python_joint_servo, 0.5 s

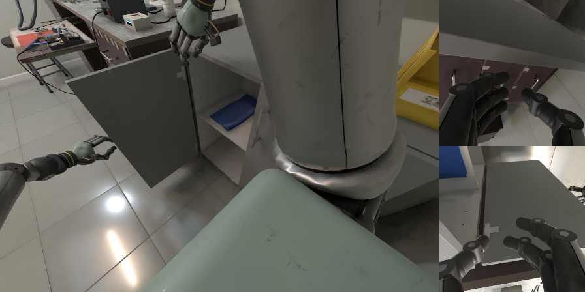R joints 156 -14 128 104 63 29 98, 568 -353 827, 45 13 -88, -6 99 11, 18, tips 0 -39 145, 23 15 147, 0 -4 141, -23 15 147. L joints 66 14 -65 38 -44 25 46, 772 -18 487, 32 -84 -43, -32 33 -89, 16, tips 0 22 145, 23 -12 147, 0 -12 147, -23 -12 147. Torso joints 311. Camera 109 -53 1032, 45 -44 -78, -69 -72 0
right.servo_j([2.715, -0.249, 2.235, 1.809, 1.107, 0.506, 1.711])
right.gripper.move(0.018)
right.move_thumb(0.000, -0.039, 0.145)
right.move_index(0.023, 0.015, 0.147)
right.move_middle(0.000, -0.004, 0.141)
right.move_ring(-0.023, 0.015, 0.147)
left.servo_j([1.151, 0.243, -1.139, 0.657, -0.767, 0.442, 0.810])
left.gripper.move(0.016)
left.move_thumb(0.000, 0.022, 0.145)
left.move_index(0.023, -0.012, 0.147)
left.move_middle(0.000, -0.012, 0.147)
left.move_ring(-0.023, -0.012, 0.147)
torso.move(0.311)

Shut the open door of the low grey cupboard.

right.servo_j([2.736, -0.256, 2.187, 1.762, 1.182, 0.523, 1.752])
right.move_middle(0.000, -0.004, 0.140)
left.servo_j([1.150, 0.164, -1.156, 0.589, -0.724, 0.428, 0.813])
left.gripper.move(0.007)
left.move_thumb(0.000, 0.014, 0.145)
left.move_index(0.023, -0.011, 0.146)
left.move_middle(0.000, -0.011, 0.146)
left.move_ring(-0.023, -0.011, 0.146)
